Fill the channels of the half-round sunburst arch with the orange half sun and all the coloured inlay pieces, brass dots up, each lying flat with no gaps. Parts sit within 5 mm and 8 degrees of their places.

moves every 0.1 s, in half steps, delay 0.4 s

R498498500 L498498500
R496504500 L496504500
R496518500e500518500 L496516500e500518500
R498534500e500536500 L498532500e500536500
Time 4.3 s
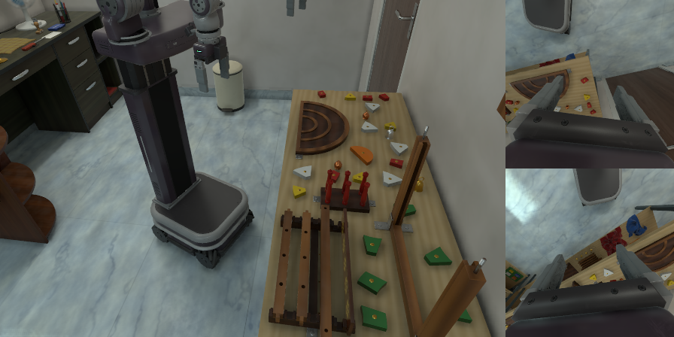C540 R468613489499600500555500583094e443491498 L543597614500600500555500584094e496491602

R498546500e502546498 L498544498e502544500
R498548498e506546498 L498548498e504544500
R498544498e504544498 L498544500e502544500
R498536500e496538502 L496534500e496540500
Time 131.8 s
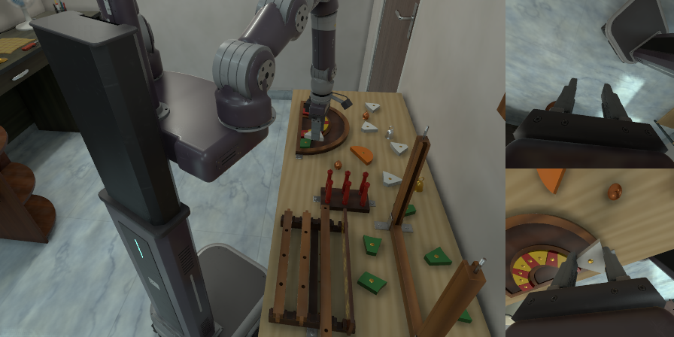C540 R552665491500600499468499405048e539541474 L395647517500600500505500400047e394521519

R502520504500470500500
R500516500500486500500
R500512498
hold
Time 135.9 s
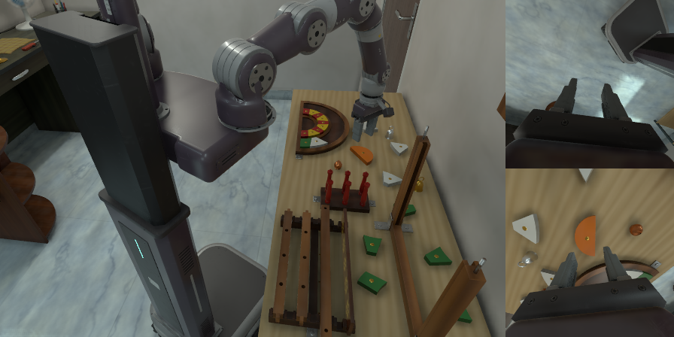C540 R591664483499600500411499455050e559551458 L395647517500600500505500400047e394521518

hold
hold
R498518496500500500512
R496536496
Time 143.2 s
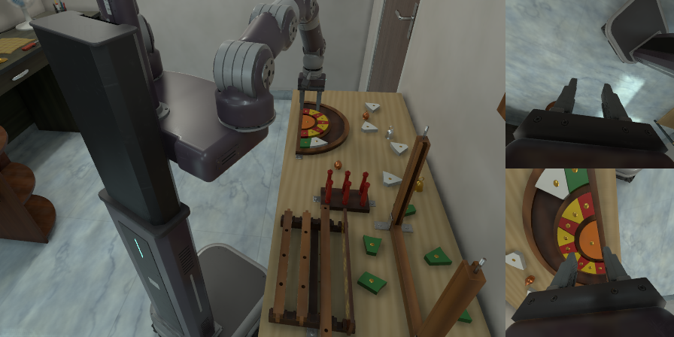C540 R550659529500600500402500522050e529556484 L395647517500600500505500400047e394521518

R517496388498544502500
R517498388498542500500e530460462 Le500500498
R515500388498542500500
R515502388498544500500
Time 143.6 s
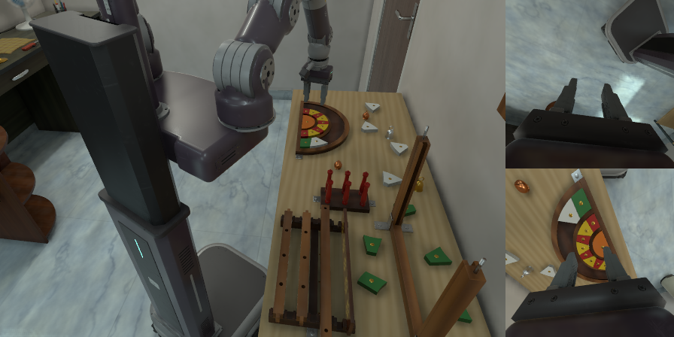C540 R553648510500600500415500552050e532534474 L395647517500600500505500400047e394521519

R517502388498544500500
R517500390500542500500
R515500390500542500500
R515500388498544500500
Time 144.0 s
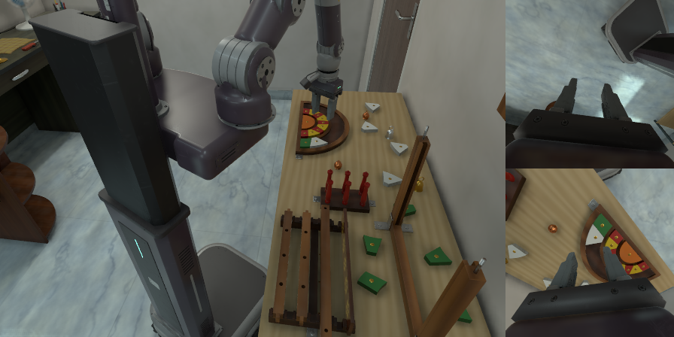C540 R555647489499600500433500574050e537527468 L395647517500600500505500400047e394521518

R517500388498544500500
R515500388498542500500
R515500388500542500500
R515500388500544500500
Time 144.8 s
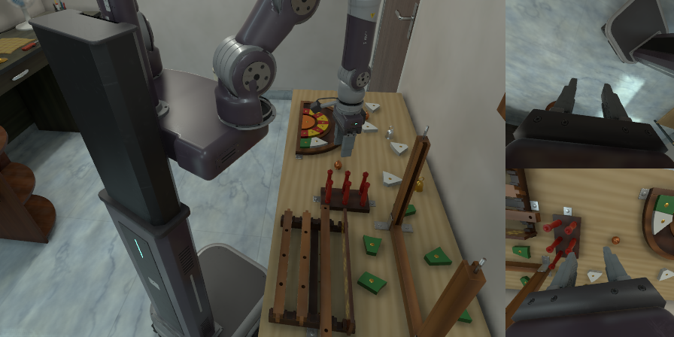C540 R562647439499600500495500600050e554521436 L395647517500600500505500400047e394521518

R513502388500544500500
R515502390500544500500e513502404 Le500500498
R521500392500542500500
R529502394500542500500
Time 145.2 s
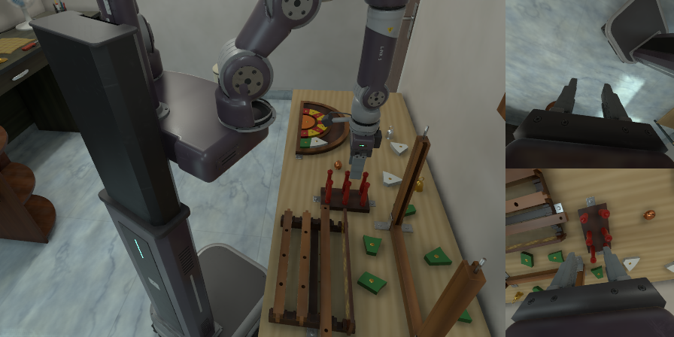C540 R565647416499600500527500596050e556521415 L395647517500600500505500400047e394521519

R541502398500544500500
R555498404498544500500
R563498406498542500500
R565498406498542500500
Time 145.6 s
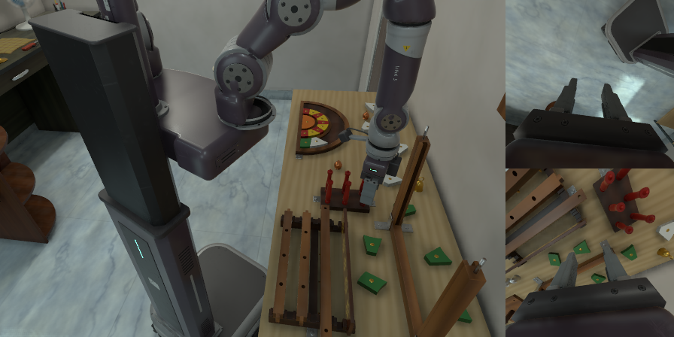C540 R570648393499600501556500583050e557522396 L395647517500600500505500400047e394521519

R565498408498544498500
R563498408498544498500
R563498408498542500500
R563500408498542500500
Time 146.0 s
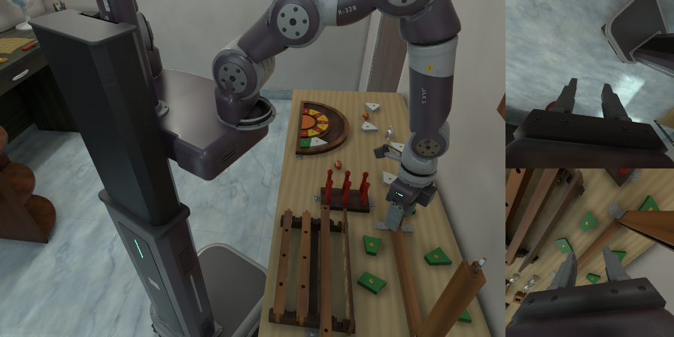C540 R582647373499600502579500561050e557526384 L395647517500600500505500400047e394521519

R563508410498544500500
R559522416498544498500
R544550438498540498500
R528572462498536498500
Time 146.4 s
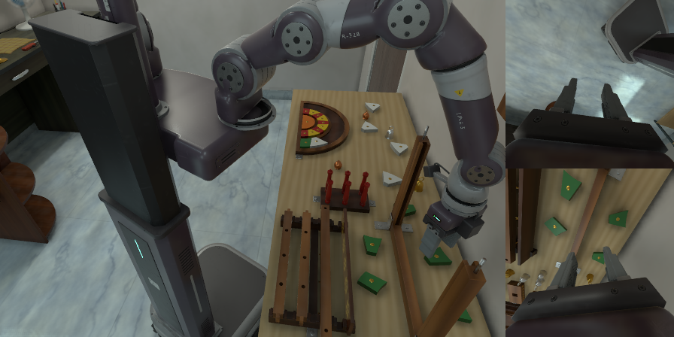C540 R596648353499600502595501532050e559536375 L395647517500600500505500400047e394521519

R512568482496522498500
R504550494
R500526500
hold
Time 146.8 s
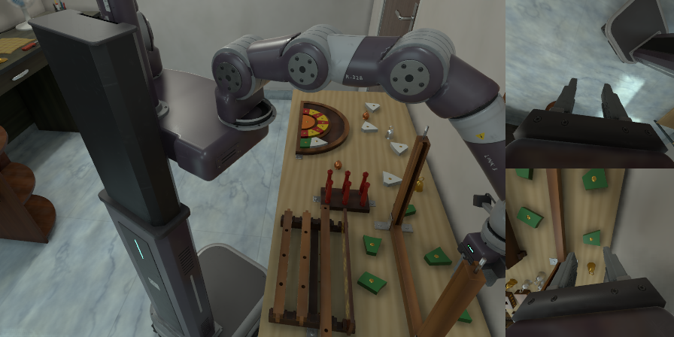C540 R605658340499600502600501502050e562556369 L395647516500600500505500400047e394521519

hold
hold
hold
hold
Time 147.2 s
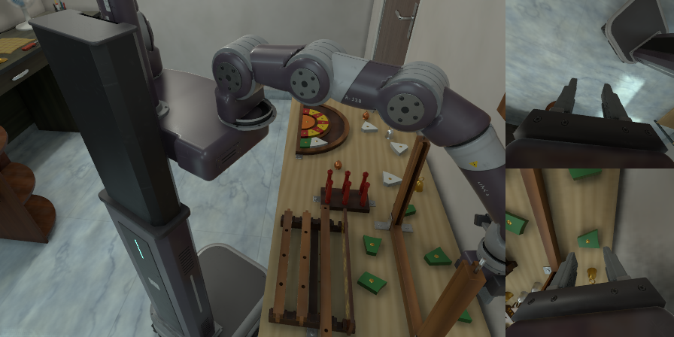C540 R606665339499600500600501499050e562562368 L395647516500600500505500400047e394521519

R500498502
R500496504
hold
R498498502
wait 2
R498516502500500500513
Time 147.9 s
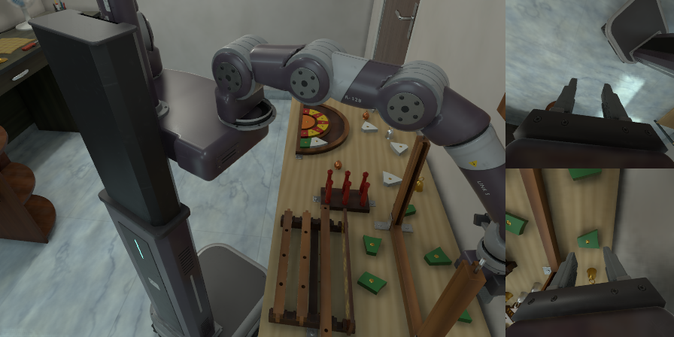C540 R606665339500600500600500499050e562562369 L395647516500600500505500400047e394521519

R496534502
R496548502
R496552502500502500500
R496548502
R498538502
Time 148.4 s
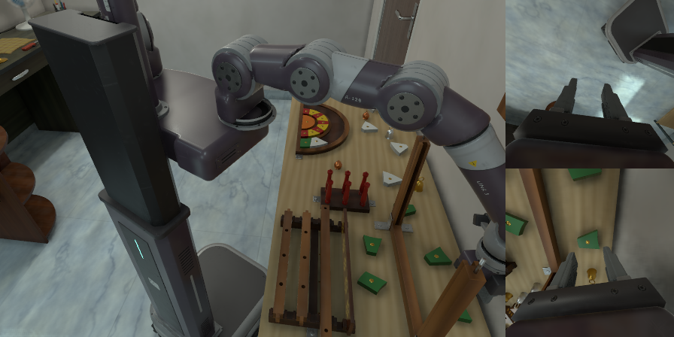C540 R606666339500600500600500499061e563563369 L395647516500600500505500400047e394521519

R498526502
R500516502
R500508500
hold
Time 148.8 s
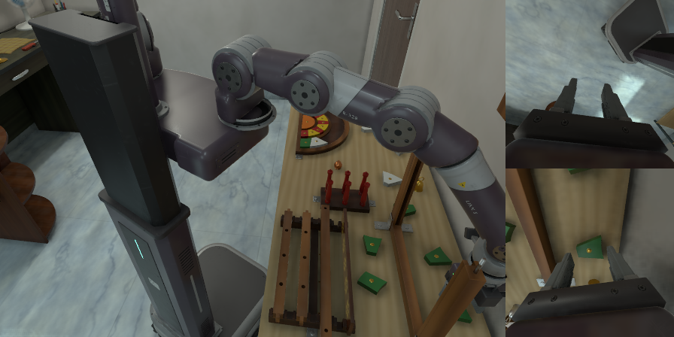C540 R605677340499600501600501498063e562574369 L395647516500600500505500400047e394521519

hold
hold
R498498502500500500482
hold
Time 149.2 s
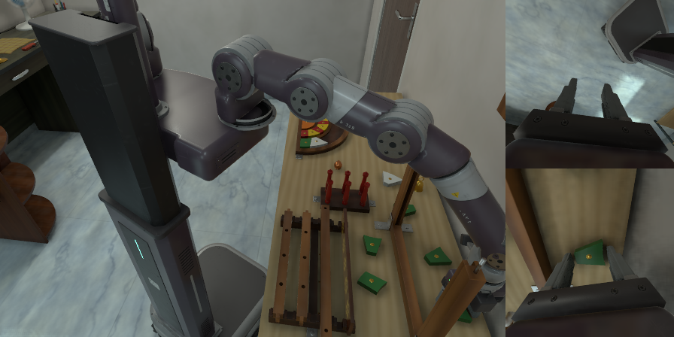C540 R605682340499600500600501498063e562579369 L395647516500600500505500400047e394521519

hold
hold
R498490500500500500494
R498476500
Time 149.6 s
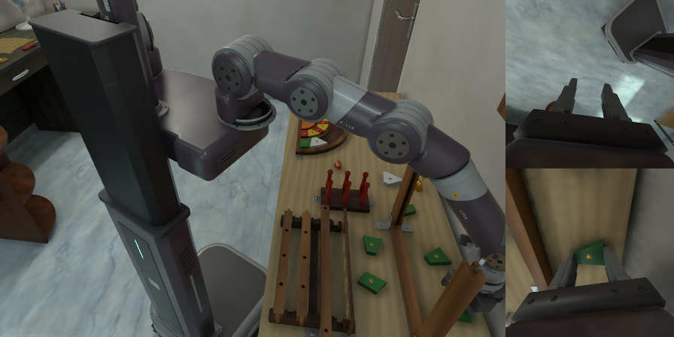C540 R605682340499600500600501498049e562579369 L395647516500600500505500400047e394521519

R500456500
R498436502
R498416502502498500500
R498400502502494500500
R502396516500486500500
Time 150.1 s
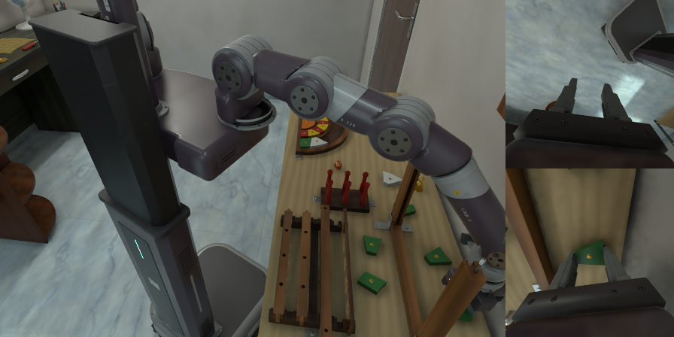C540 R605678340499600500600501498049e562573369 L395647516500600500505501400047e394521519

R506404540500474502500
R510430566500468502500
R515462590500466502500
R523484606500466502500
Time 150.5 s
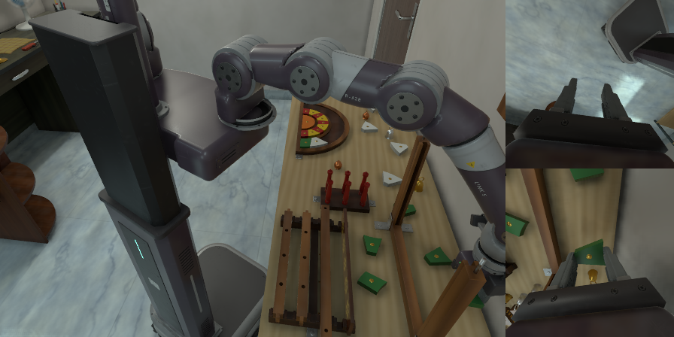C540 R605660340500600501600500502049e562554370 L395647516500600501505501400047e394521519

R502500502500500500500
hold
hold
hold
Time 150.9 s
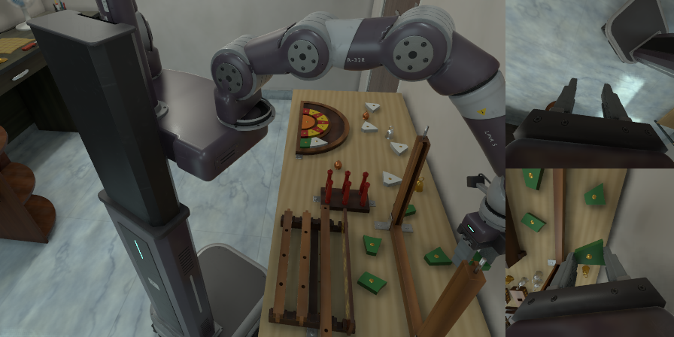C540 R606648350500600500598500519049e563544375 L395647516500600501505501400047e394521519

hold
R484500514
R462502528
R436504544
R418504557
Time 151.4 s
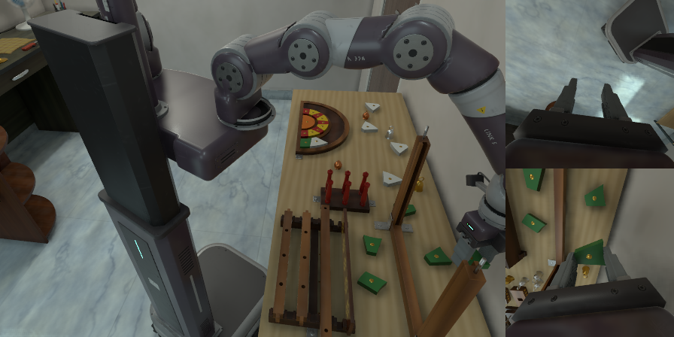C540 R606648350500600500598500519049e563544375 L395647517500600500505500400047e394521519

R410502563
R408504563
R408506561
R410506561
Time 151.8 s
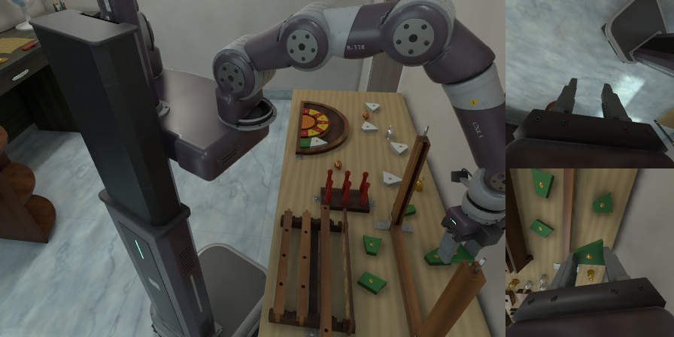C540 R599649356500600500598500519049e560537377 L395647516500600501505501400047e394521519

R410506561
R410506561
R410504561
R410504561
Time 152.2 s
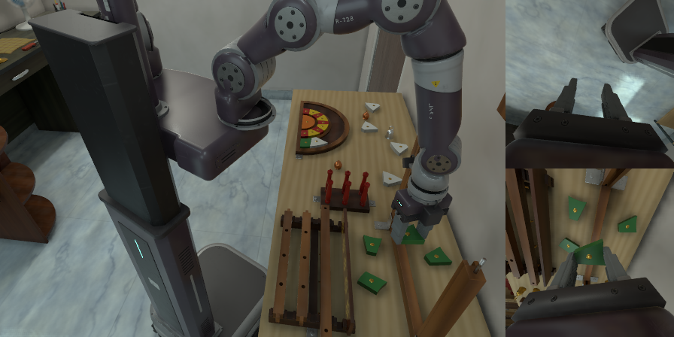C540 R579650369501600499598500519049e556528382 L395647517500600500505500400047e394521519

R410506563
R416506567
R429506580502496500500
R443506592502492500500
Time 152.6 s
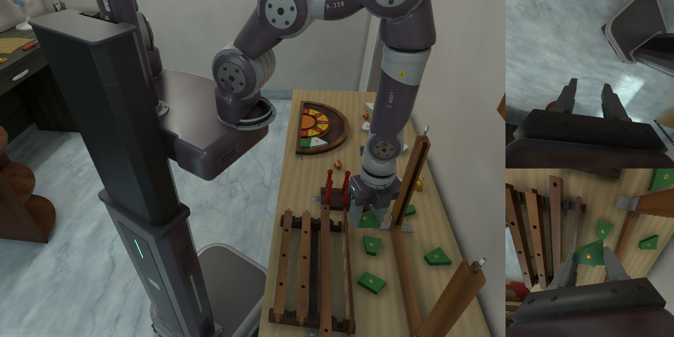C540 R557651385501600500598500519049e553524388 L395647517500600500505500400047e394521519

R459506602502474502500
R471504608502454502500
R477504610502446500500
R481504610504444500500
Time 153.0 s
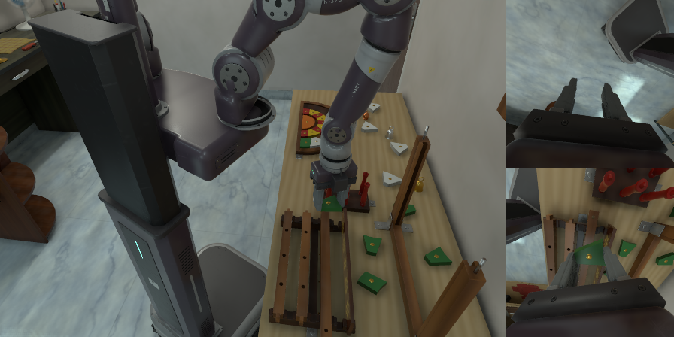C540 R540653401500600499598500521049e556528401 L395647516500600501505501400047e394521519

R485504610504444502500
R493504610502444502500
R511504608502444502500
R527506606504444502500
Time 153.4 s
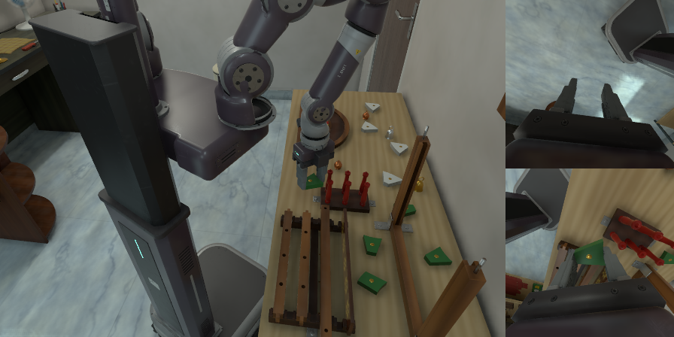C540 R534653420500600498588501547049e555530427 L395647517500600500505500400047e394521519

R543506602504444502500
R553504598502444502500
R555504598500444500500
R555504596500446498500
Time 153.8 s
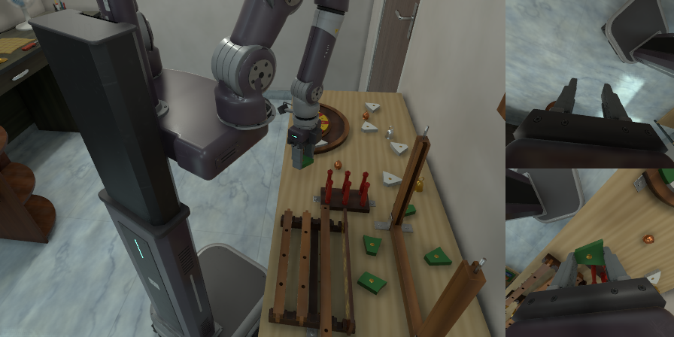C540 R534655446500600499557501582049e541529456 L395647517500600500505500400047e394521519

R553504594502446498500
R551504594502446500500
R551504594502446500500
R549508592502446500500
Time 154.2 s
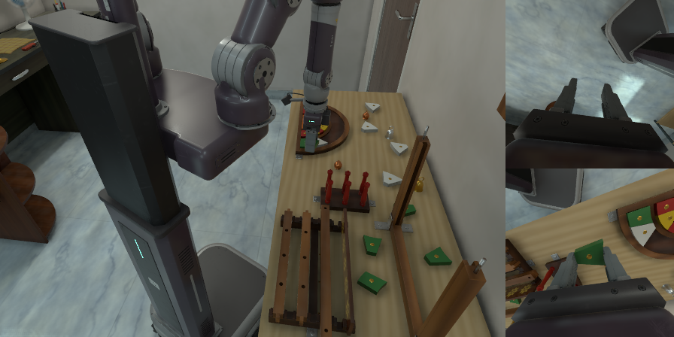C540 R545656468499600499519501598049e539530463 L395647517500600500505500400047e394521519

R543524580502448500500
R536540562502454500500
R524550538502464500500
R512552516502476498500
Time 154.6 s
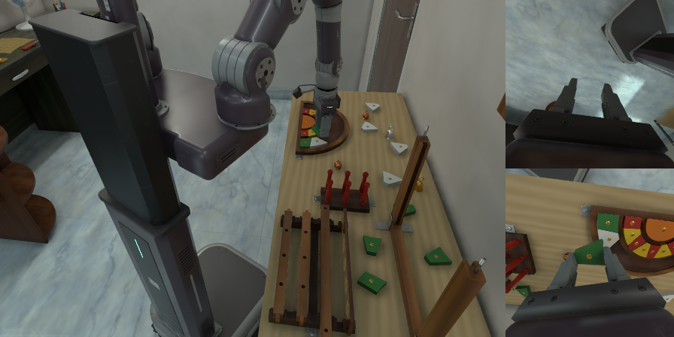C540 R555658487499600499482501598049e539535468 L395647517500600500505500400047e394521519

R502542502502488498500
R500530498
R500514498502500500500
R500504498
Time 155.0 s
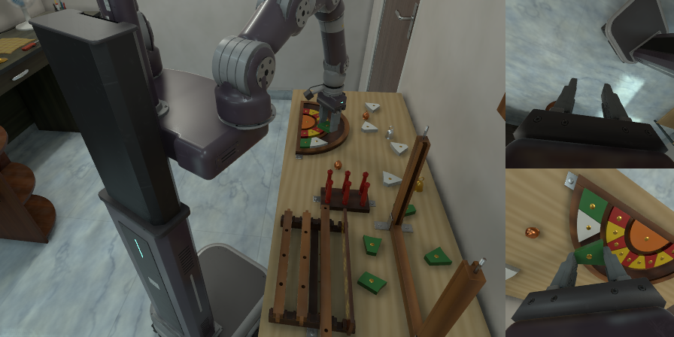C540 R563667501499600499448501585049e542551474 L395647517500600500505500400047e394521519

hold
hold
hold
hold
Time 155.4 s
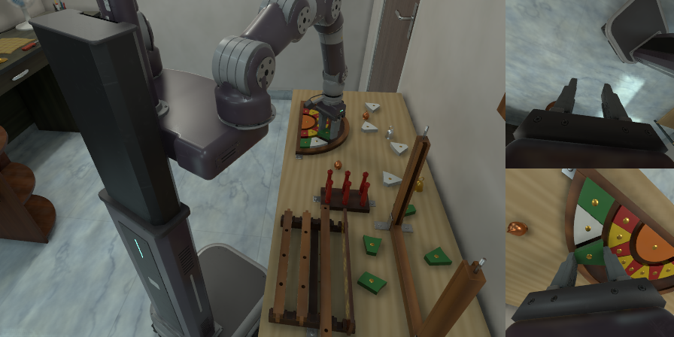C540 R563673502499600499445500584049e542555474 L395647517500600500505500400047e394521519

R500498496
R500498494
hold
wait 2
R500508498
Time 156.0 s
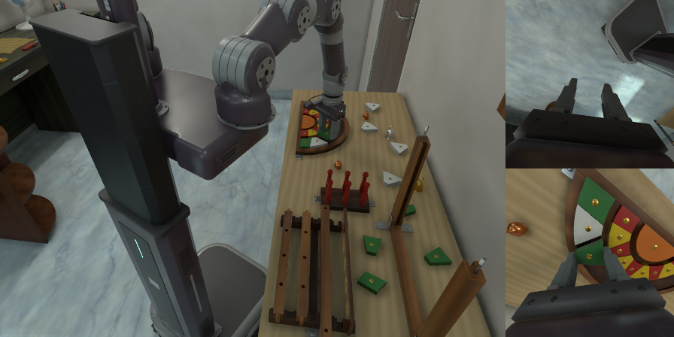C540 R563673501499600500445500584049e542555474 L395647517500600500505500400047e394521519

R500516498
R498518498
R498514498
R498510498
R498508496500502500500
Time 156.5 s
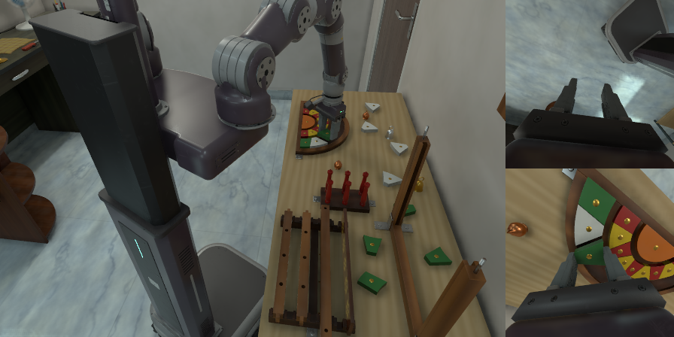C540 R563674501499600500445500584049e542556474 L395647517500600500505500400047e394521519

R498506496
R500504498
R500502498
hold
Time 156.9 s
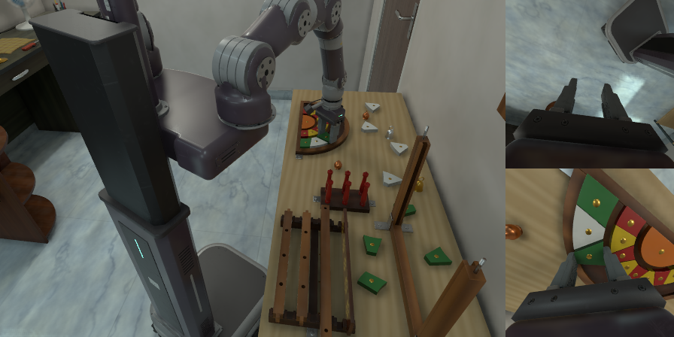C540 R563678501499600500445500584049e543559475 L395647517500600500505500400047e394521519

hold
R500500498500500500510
hold
hold
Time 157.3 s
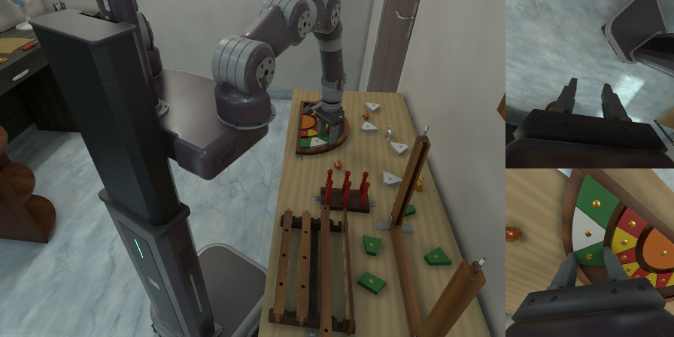C540 R563678501499600499446500584049e542560475 L395647517500600500505500400047e394521519

R498496500
R498492500
R498488500500500500492
R498482500
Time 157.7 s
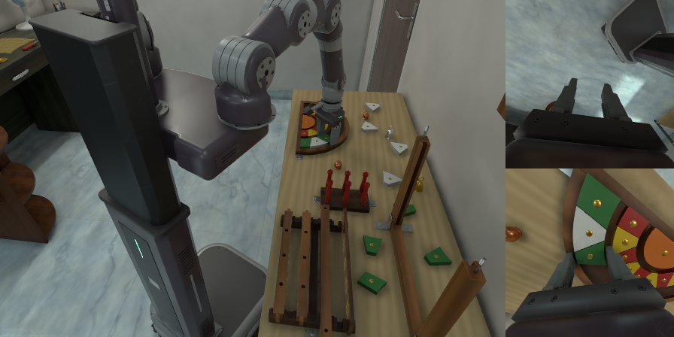C540 R563678501500600499446500584059e543560475 L395647517500600500505500400047e394521519

R498474500
R502464494500496500500
R508452486500490502500
R522452472500472502500
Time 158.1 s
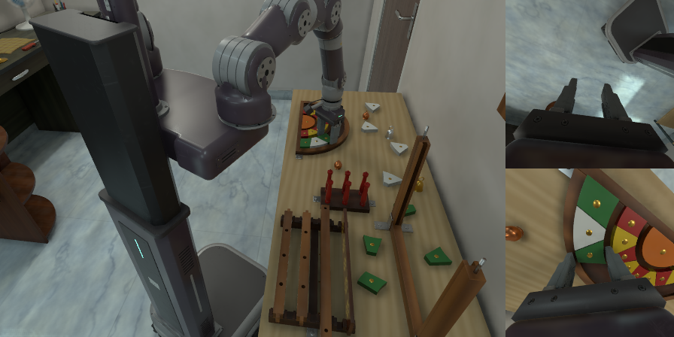C540 R563677501500600499446501584051e542559475 L395647517500600500505500400047e394521519

R538464450500448500500
R550480432500432500500
R557492424500426500500
R559498422500426500500
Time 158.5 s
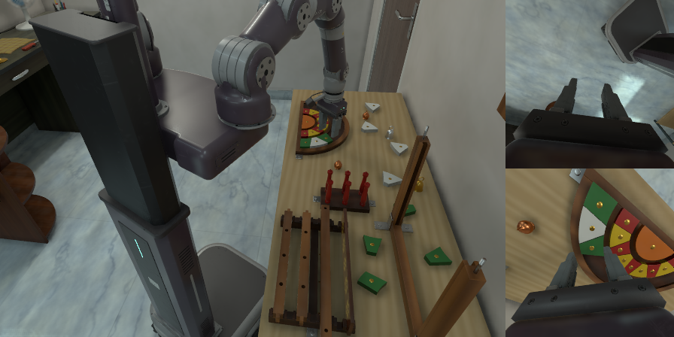C540 R564668499499600499441500581051e542552473 L395647517500600500505500400047e394521519

R559500422500428500500
R559498422500428498500
R559498422500426498500
R559500422498426498500
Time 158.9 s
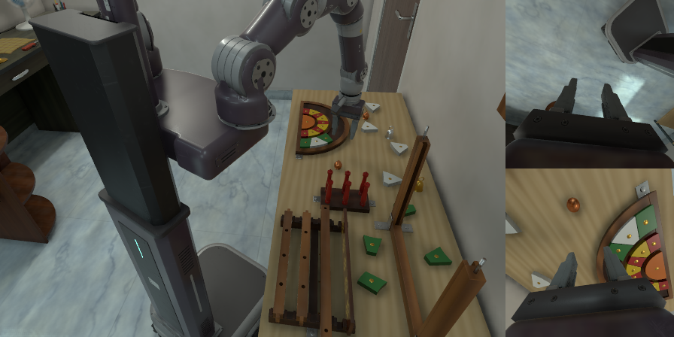C540 R575665485499600500409499542051e550546464 L395647517500600500505500400047e394521519

R559500422498426498500
R557500424498428498500
R555500426500432500500
R546498438500442500500
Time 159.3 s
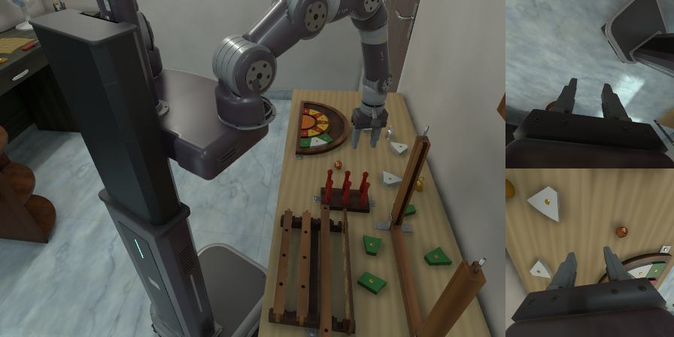C540 R589665467499600500402499481051e560546450 L395647517500600500505500400047e394521519

R534498454500456498500
R518500470498474498500
R508498488498490498500
R500498498
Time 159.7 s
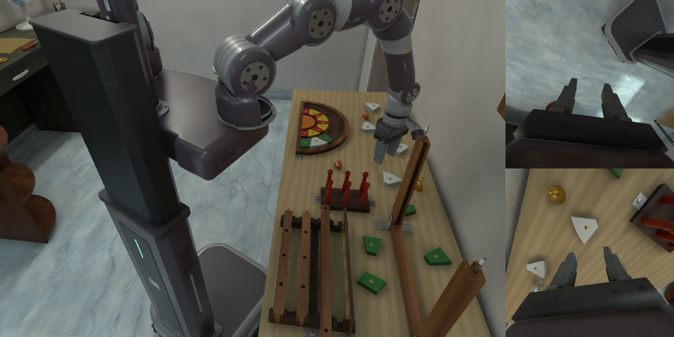C540 R600665452499600501424499436051e567548439 L395647517500600500505500400047e394521519

hold
hold
hold
R498516498500500500511
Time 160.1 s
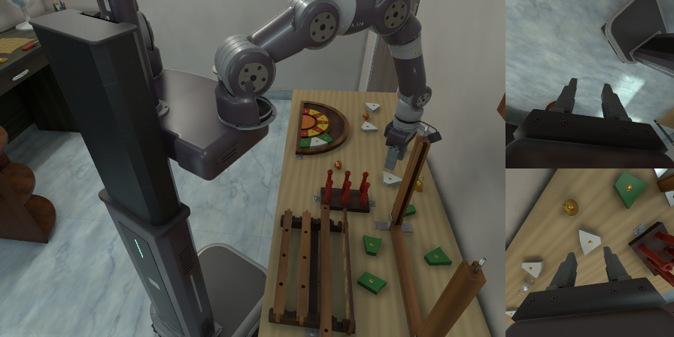C540 R603665448499600500432499427051e568549437 L395647517500600500505500400047e394521519

R496534498
R494548498
R496550498
R498546498
R498538498
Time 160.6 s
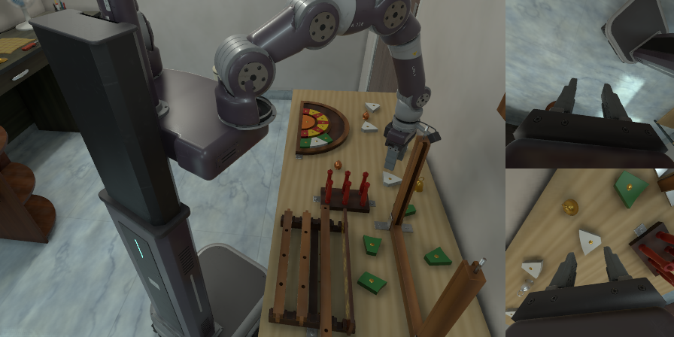C540 R603666448499600500432499427062e568550437 L395647517500600500505500400047e394521519

R498526498
R498516498
R498508498
hold
